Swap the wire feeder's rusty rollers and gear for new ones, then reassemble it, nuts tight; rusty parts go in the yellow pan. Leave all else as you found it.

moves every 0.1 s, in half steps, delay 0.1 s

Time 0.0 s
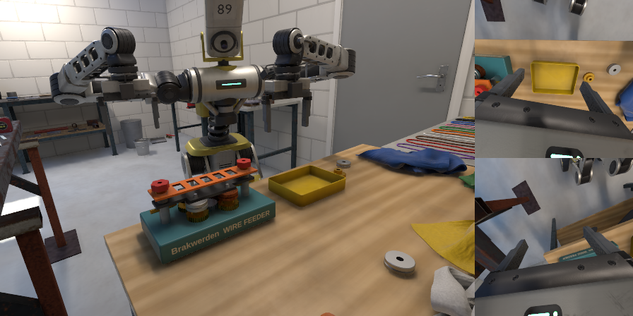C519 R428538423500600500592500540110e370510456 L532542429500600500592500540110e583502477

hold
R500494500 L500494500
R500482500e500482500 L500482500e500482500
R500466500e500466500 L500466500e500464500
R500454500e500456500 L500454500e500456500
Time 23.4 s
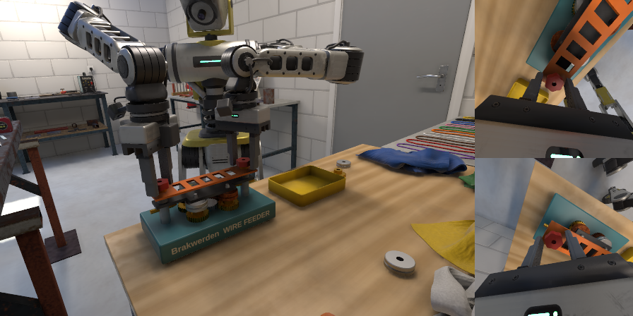C519 R461553363500600500526500597044e415475414 L501553389500600500419500558044e564502423

R500500500500500500460 L500500500500498500460
R500500500500500500460 L500500500500500500460
R500500500500500500460 L500500500500500500465e503494501
Le503494501
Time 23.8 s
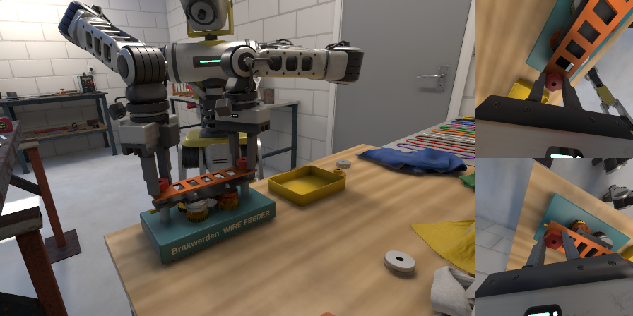C519 R461553363500600500527500596032e415475414 L501553389500600500419500559032e564502423

R500500500500496500500 L500500500500496500500
R500500500500474500500 L500500500500476500500
R500500500500450500500 L500500500500450500500
R500500500500420500500 L500500500500420500500
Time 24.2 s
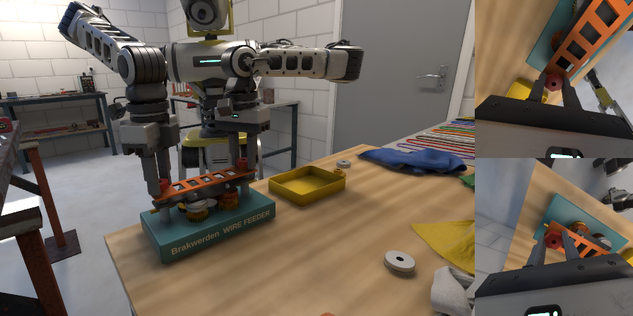C519 R461553363500600500513500599032e415476413 L501553389500600500412500548031e564502423

R500500500500396500500 L500500500500396500500
R500500500500386500500 L500500500500386500500e500500500
R501500502500384500500 L499500498500384500500
R501500502500384500500 L499500498500384500500
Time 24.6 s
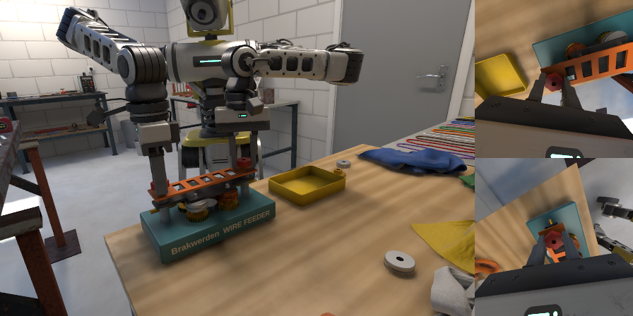C519 R461553363500600500450500587032e413478413 L501553389500600500401500484031e564503423

R501500502500384500500e497506499 L499500498499382498500
R501500502500384500500 L499500498499382498500
R501500502500384500500 L499500498499384498500e497502499
R501500502500382500500 L499500498499384498500
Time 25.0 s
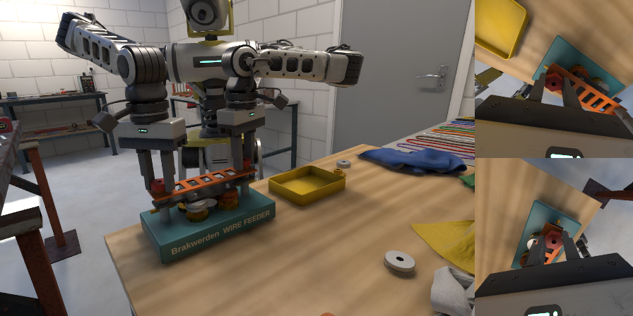C519 R461553363500600500402500518032e412480413 L501553389500600500449500414031e564504423

R501500502500382500500 L499500498499384498500
R501500502500384500500 L499500498500384500500
R501500502500384500500 L499500498500384500500e497504499
R500500500500384500500 L499500498500384500500
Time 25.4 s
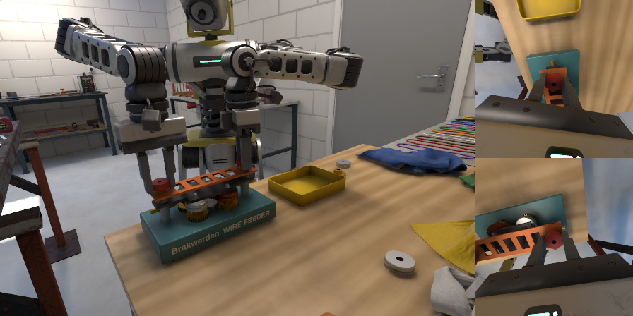C519 R461553363500600500431500428032e410484412 L501553389500600500543500410031e564506423

R500500500500384500500 L499500498500382500500
R500500500498384501500 L499500498500382500500
R500500500498384501500e498502501 L499500498500384500500e496504500
R500500500498384501500 L499500498500384500500
